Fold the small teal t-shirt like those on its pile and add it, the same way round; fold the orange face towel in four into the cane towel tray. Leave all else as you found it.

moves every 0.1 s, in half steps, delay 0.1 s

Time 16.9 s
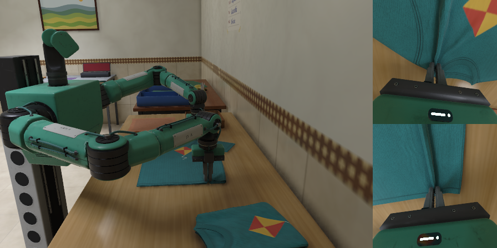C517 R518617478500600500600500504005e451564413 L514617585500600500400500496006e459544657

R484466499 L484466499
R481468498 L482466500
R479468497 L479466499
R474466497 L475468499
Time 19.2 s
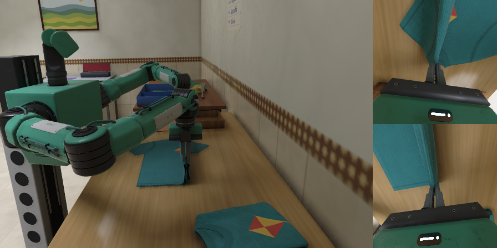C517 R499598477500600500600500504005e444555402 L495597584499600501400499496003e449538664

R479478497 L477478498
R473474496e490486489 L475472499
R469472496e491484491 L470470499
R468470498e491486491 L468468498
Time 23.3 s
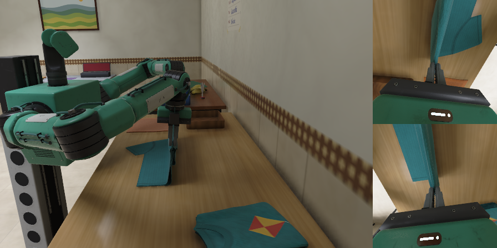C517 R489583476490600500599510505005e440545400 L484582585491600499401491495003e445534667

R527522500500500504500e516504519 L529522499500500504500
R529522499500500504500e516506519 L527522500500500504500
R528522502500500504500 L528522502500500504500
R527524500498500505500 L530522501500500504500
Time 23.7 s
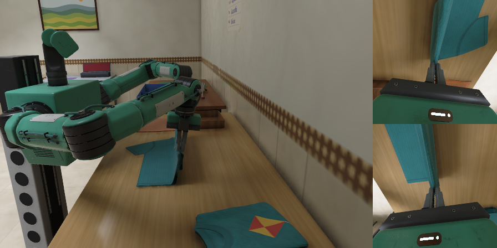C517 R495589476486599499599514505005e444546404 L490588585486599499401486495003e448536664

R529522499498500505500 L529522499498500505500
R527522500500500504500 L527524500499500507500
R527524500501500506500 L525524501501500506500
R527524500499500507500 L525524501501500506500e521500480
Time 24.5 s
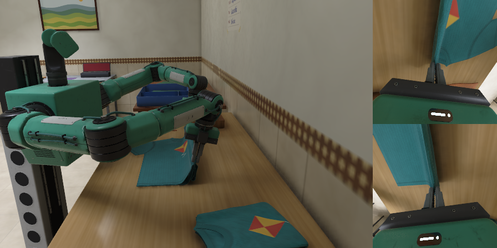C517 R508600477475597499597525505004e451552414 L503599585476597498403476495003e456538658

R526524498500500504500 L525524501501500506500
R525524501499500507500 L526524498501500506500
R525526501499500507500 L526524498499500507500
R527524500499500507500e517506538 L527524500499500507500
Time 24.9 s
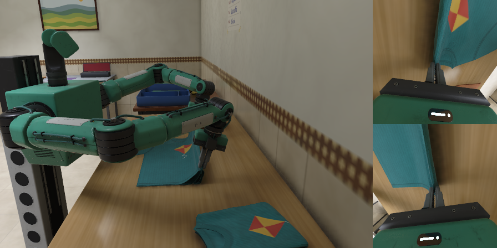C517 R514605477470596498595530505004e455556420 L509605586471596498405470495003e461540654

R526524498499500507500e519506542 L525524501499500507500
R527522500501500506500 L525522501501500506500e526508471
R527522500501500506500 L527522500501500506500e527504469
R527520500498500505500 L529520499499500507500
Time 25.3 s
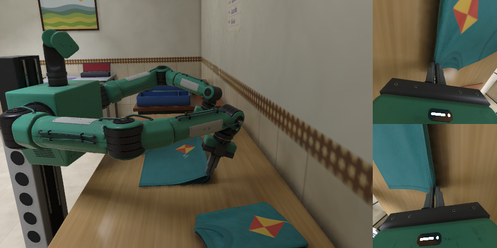C517 R520611477465594499594535505004e458557428 L515610586465594498406465495003e465543649

R524520499498500505500 L525518501499500507500
R522514500499500507500 L522514500501500506500
R518510500 L520510499500500504500
R515508499500500504500 L515508499500500504500
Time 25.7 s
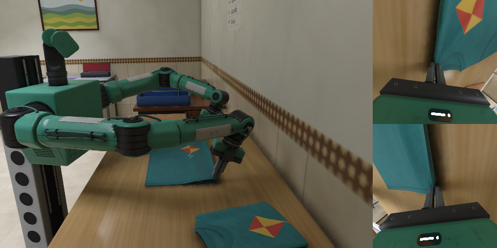C517 R526615478460592498592540504004e462560438 L521614586460592498408460495003e470545644

R510506497 L511504499
R504502500 L506502499501500502500
R500500500
hold
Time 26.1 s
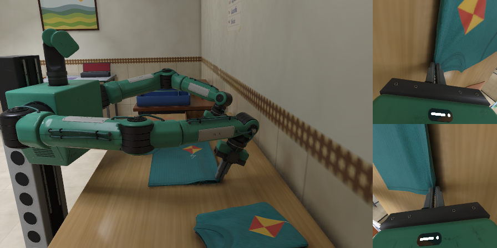C517 R528616478458591498591542504004e463561444 L523616586458591498409458495003e472546641

R496498497 L497498499
hold
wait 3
R497498499500500500517 L497498499500500500519
hold
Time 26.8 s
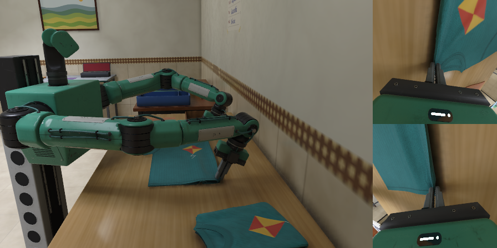C517 R528616478459591498591541504004e463561444 L523616586458591498409458496003e472546641

hold
hold
R496498497
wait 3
R497496499 L499494498
R500492500 L502490499
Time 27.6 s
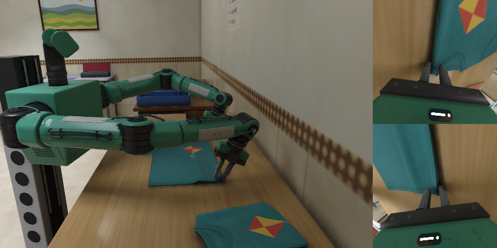C517 R528616478458591498591542504021e463561444 L523616586458591498409458496022e472546641

R502486499 L504484498499500498500
R504480498501500497503 L504480498500500496503
R503476501500500496500 L504476500
R502474499499500494500 L502472499500500496500
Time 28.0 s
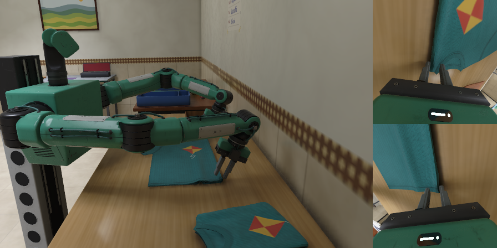C517 R529613478459591498591541504024e464560445 L524613586460591498409460496025e472545641

R500472500499500494500 L502470499502500495500
R497470499501500493503 L499470498501500493500
R489470496502500490500 L490472498501500488500e489482510
R478472496503500487500 L479472497500500487504e480480522
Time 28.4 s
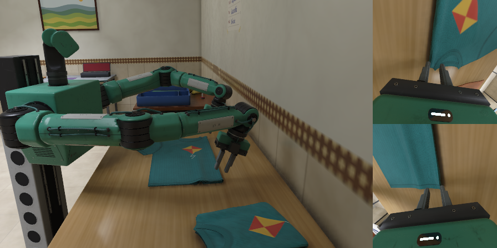C517 R530608478464593498593536504027e463557443 L525607586464593498407464496025e471543642

R462470497502500486500 L462470497501500484500e473484531
R452472498501500484503 L451474496501500484500e469484536
R444476499501500484500 L443478498502500486500e466492539
R441482498502500486500 L440482497500500487503e467496537
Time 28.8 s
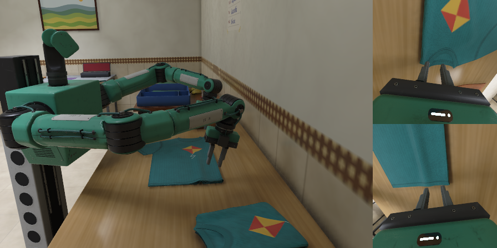C517 R522602477475597498597525505030e458553428 L517602586475597498403475495029e465539649

R443488498503500487500 L442488496500500487500e468498534
R445494497501500488504 L445494497500500487500e469498531
R446498496502500490500 L446496496501500488500
R447500498500500491500e472496458 L447498498500500491504
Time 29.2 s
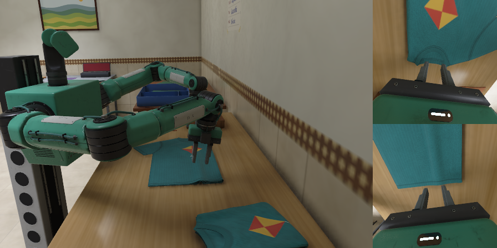C517 R510600477485599499599515505034e451552414 L505600585485599499401485495032e457538658

R447502498500500491500 L446500496501500493500
R445502498500500491503 L446502496501500493500
R445504498503500492500 L446502496500500491500
R445506497501500493500 L445504497500500491500
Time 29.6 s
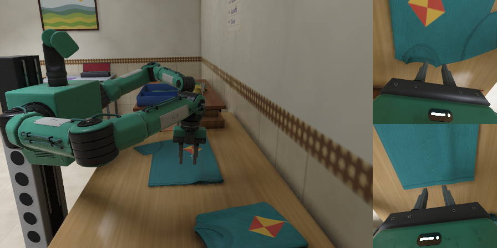C517 R499601477492600499600508505037e445552405 L494601584492600499400492495036e451539663

R447508498501500493500 L447506498500500491500
R452508498501500493500 L453508497501500493503e483502515
R461508497502500495500 L461508497502500495500e488498511
R468506498500500496503 L467506497500500496500
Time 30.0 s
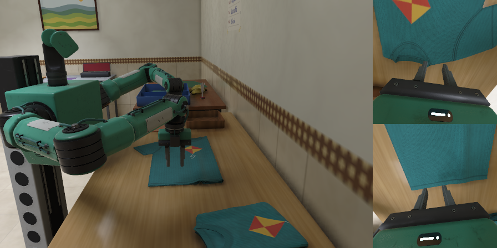C517 R488603476498600500600502505037e440553398 L484602584498600499400498495039e446541668

R475506499 L474506497
R484502499499500498500 L482504500501500497500
R492500497
hold
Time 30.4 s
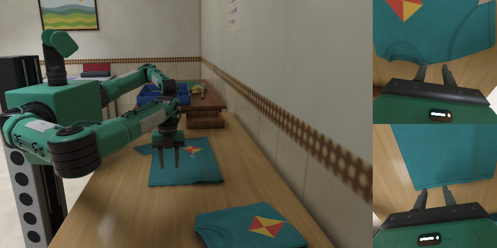C517 R484604476500600500600500505040e438553396 L479604584501600500400501495039e444541669

R497500499
hold
L497498499
hold
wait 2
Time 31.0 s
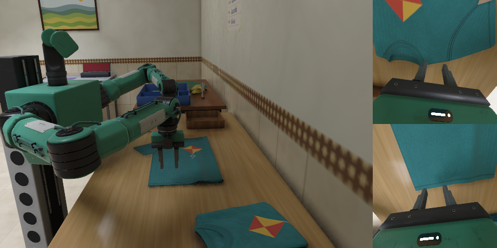C517 R484604476500600500600500505040e437554396 L479604584501600500400501495039e444541669

R499504498 L499504498
R499512498 L499512498
R499522498 L499522498
R499528498 L499528498
R501532497e499510498 L501530497
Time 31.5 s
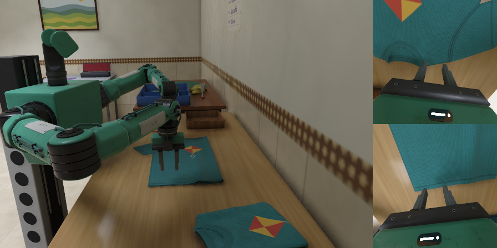C517 R484607476500600499600500505040e437555395 L479607584500600500400500495039e444542669

R501532497 L501530497e509506495
R501530497 L502530499e509504495
R501530497 L500528500e509504495
R501526497 L499524498
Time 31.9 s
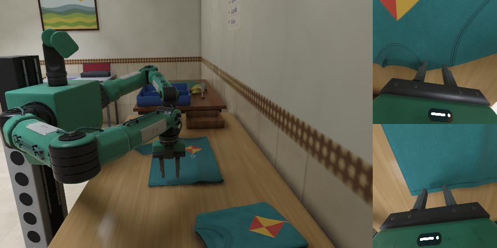C517 R485614476500600500600500505040e437557395 L480613583500600500400500495039e446544668

R499518498 L499516498
hold
hold
R499498498502500499497
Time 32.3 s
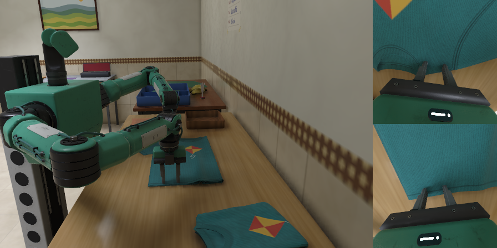C517 R485618475500600500600500505040e437559395 L480618583500600500400500495039e446545668

hold
R497498499500500500500
R498498501
hold
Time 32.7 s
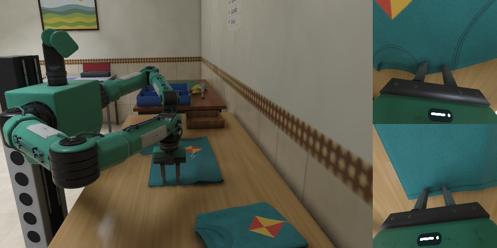C517 R485618475500600500600500505037e437559395 L480617583501600500400501495039e446545668

hold
R497498499500500500503
hold
R497500499 L498500501
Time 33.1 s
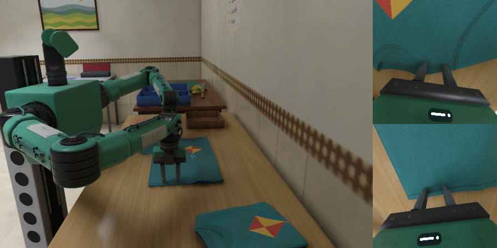C517 R485618476500600500600500505041e437559395 L480617583501600500400501495039e446545668

R499504498500500500497 L498504501
R499506498 L497504499
R497506499 L497504499
R497506499 L497504499
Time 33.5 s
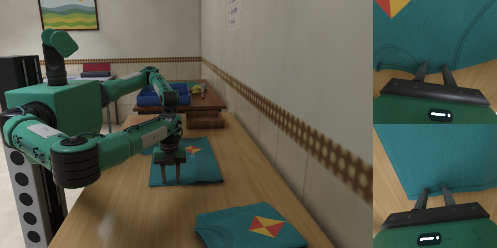C517 R485619476500600500600500505037e437560395 L480618583501600500400501495039e446546668

L497506499
hold
R497506499500500500503 L497504499
hold
hold
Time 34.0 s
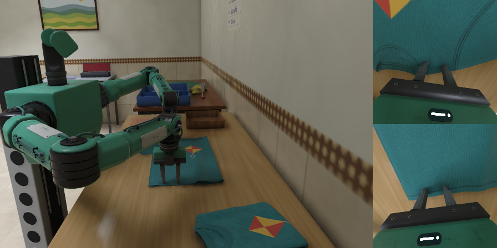C517 R485619476500600500600500505040e437560395 L480618583501600500400501495039e447546668

R499506498500500500497 L499504498500500500497
R502506499 L502504499
R502506499500500500496 L502504499500500500497
R504506498 L502504499
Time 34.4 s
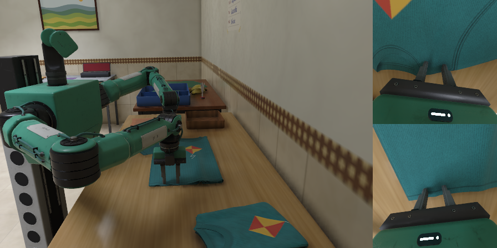C517 R485619476500600500600500505034e438560395 L480618583501600500400501495034e447546668

R504506500500500500496 L503504501501500502496
R504506500 L504504500
R502506499502500499496 L504504500500500500496
R504506498
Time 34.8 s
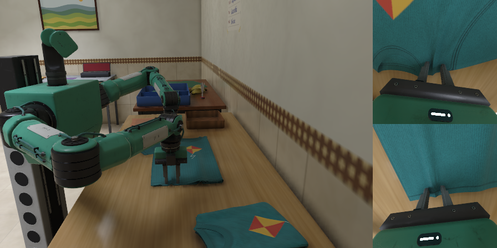C517 R486619476500600500600500505026e438560396 L481618583500600500400500495026e447546668

R504506498500500500496 L503506501500500500497
R504506500 L504504500
R503506501499500498496 L504504500500500500496
R504506498
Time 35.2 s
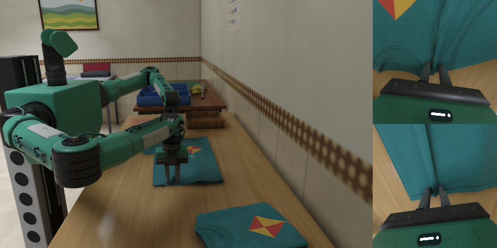C517 R487619476500600500600500505019e438560396 L482618583500600500400500495019e447546668

R502506499500500500496 L503506501500500500497
R504506498 L504504500
R504506500500500500496 L503504501500500500496
R504506500 L503506501
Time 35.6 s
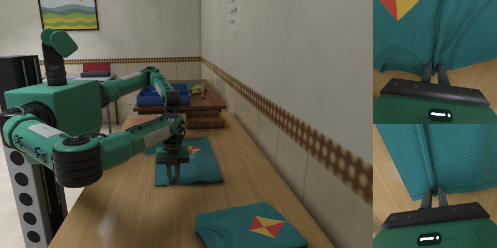C517 R488619476500600500600500505012e439560396 L483618583500600499400500495013e447546667

R504506498500500500494 L505504502500500500494
R506506499500500500494 L507504501502500499494
R506506499 L505506502
hold
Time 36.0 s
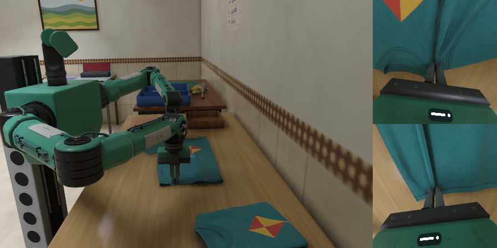C517 R489619476500600500600500505005e439560397 L484618583501600500400501495005e448546667

hold
hold
R499502498 L501502502501500502500
R501498497 L503496501
R504490498 L505490502
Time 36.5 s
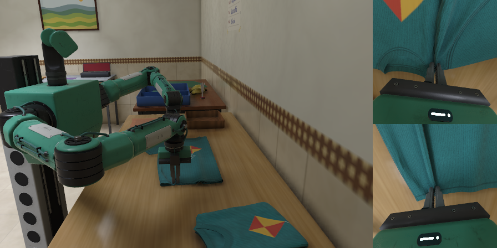C517 R490619476500600500600500505004e439560397 L484618584500600500400500495005e448546667

R504482498 L505482502
R504474500 L507474501
R509472500502502499500 L511470499
R513472500 L516470501
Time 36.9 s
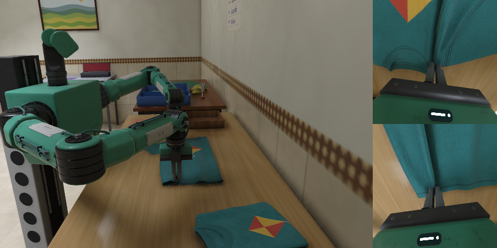C517 R491615476500600500600500505004e440559397 L486614584500600500400500495005e448545667

R515472499 L519470502
R518474500 L521470501
R520474499 L522470500
R522474500 L525472501
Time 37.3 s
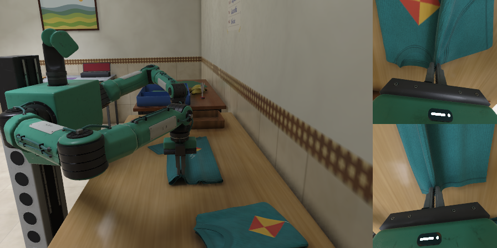C517 R495609476500600501600500504004e441556399 L491608584500600500400500495005e448543666

R524476499 L528474502
R524478499 L528474502
R524478499 L529474499e512482485
R525478501499500498500 L529474499
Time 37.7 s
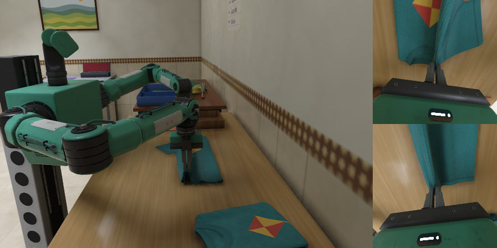C517 R501605476500600500600500504004e443554401 L497603585500600500400500495005e450541665

R527478500 L530474501
R525476501 L528472502
R524476499e511484517 L528472502
R524476499 L527472500
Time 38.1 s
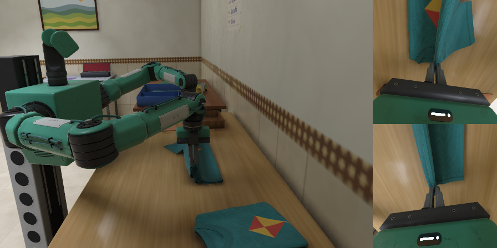C517 R506600476500600500600500504004e445552405 L504597585500600500400500495005e452538662

R522476500 L527472500
R522474500 L527470500
R521474498 L525470501
R521474498 L525470501
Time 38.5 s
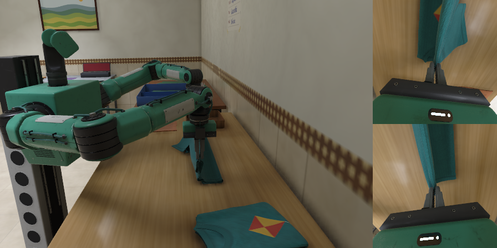C517 R512595476500600500600500504004e447549408 L510592585500600500400500495005e454536660

R521474498 L525470501
R522474500 L527470500
R522476500 L525470501e514482479
R521476498 L525468501
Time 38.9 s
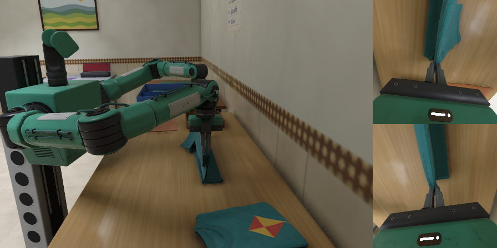C517 R517590477500600500600500504004e449547412 L516586586500600500400500495005e456534657

R521474498 L525466501
R522474500 L525470501
R522474500 L527470500
R520476499 L525470501
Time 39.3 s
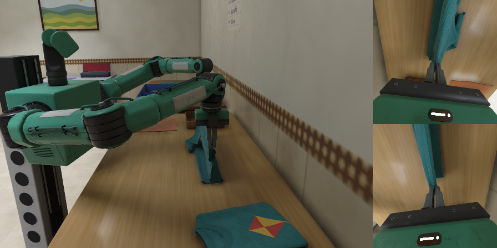C517 R522585477500600500600500504004e451544416 L522579586500600500400500495005e458531654

R517478498 L522472500502500499500
R515480499 L518476500
R513484498 L513480500
R508488498 L509484500
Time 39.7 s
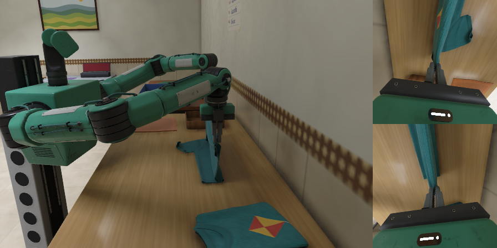C517 R527580477500600500600500504004e453542420 L527574586500600500400500495005e460529650

R504492498 L505488497
hold
L497496499
hold
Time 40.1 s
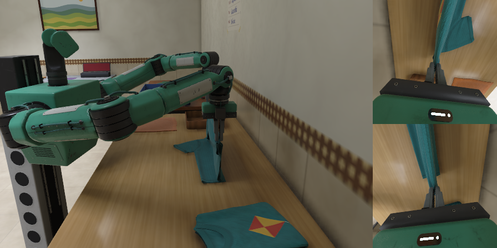C517 R528579477500600500600500504004e454541421 L528573586500600500400500495005e461528649

hold
hold
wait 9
R496500497 L495500498
R495502498 L493502499
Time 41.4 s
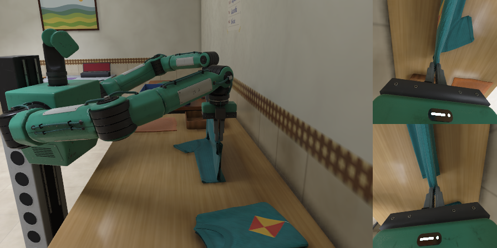C517 R528579477500600500600500504004e454541421 L528573586500600500400500495005e461528649

R490504498501500497500 L488506499501500497500
R486506498500500496500 L486508498500500496500
R483510497500500496500e492502484 L480512497500500496500e491500509
R480514497500500496500 L477514498500500496500
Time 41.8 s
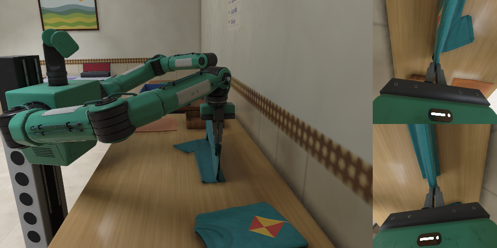C517 R526581477502600500600498504004e453542419 L526574586501600500400501495005e460529651

R479514497499498494500 L472516498501500493500
R479518497501500493500 L472520498501500493500
R476518497502500495500 L472522498499500494500
R476518497500500496500 L471522497499500494500
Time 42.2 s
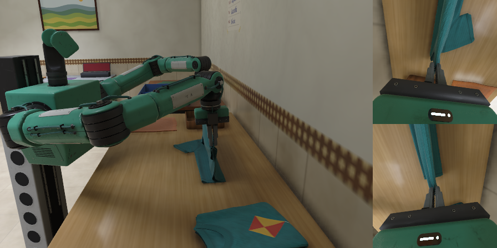C517 R523584477506600500600494505004e450543414 L521578586506600501400506495005e457530655

R477518498499500494500 L470520497502500495500
R474518497501500493500 L472520498502500495500
R474518497501500493500 L472522498499500494500
R476518497499500494500 L472522498499500494500
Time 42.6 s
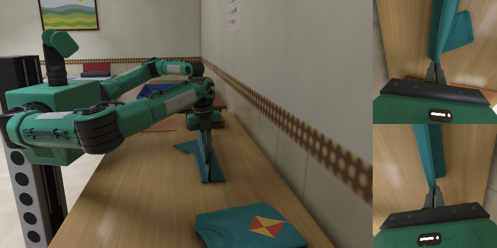C517 R518589477511599501599489505004e447546409 L516584586510599501401510495005e454533659

R477520498500500496500 L472522498501500493500
R476520497502500495500 L472522498501500493500
R476520497501500493500 L471522497501500493500
R475518499499498494500 L470522497499500494500e489506510
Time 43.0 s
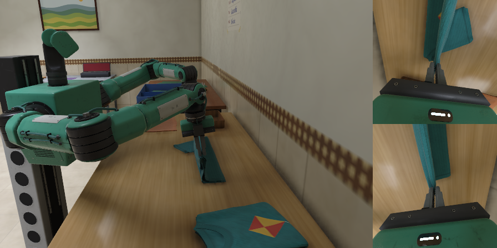C517 R513593476515599501599485504004e444548404 L510589585516599501401516495005e451536662

R477518498499500494500 L472522498501500493500
R477518498501500493500 L472522498501500493500
R476520497501500493500e483504480 L472524498501500493500
R474520497501500493500e484504481 L472522498501500493500
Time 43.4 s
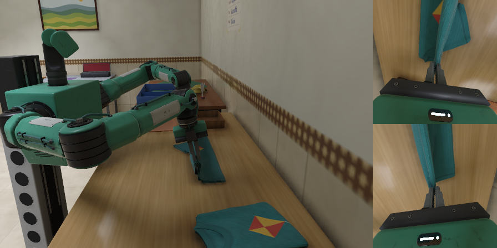C517 R508597476521598501598479505004e441551400 L505594585521598501402521495005e448538665

R477518498500500491500 L472522498501500493500
R477520498500500491500 L472524498501500493500
R476520497501500493500 L474524497501500493500
R474520497501500493500 L474524497500500491500
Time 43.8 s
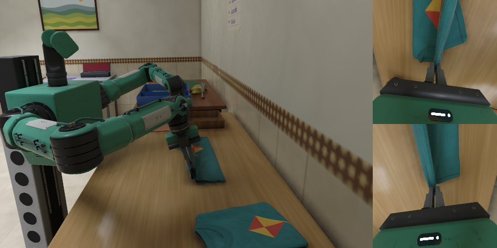C517 R504602476527596501596473505004e438552397 L499600585526597502404526495005e446541668

R474520497501500493500 L472524498500500491500
R476522497499500494500 L473524500499500494500
R477522498501500493500 L473524500499500494500e494506505
R475522499501500493500 L475524499501502493500
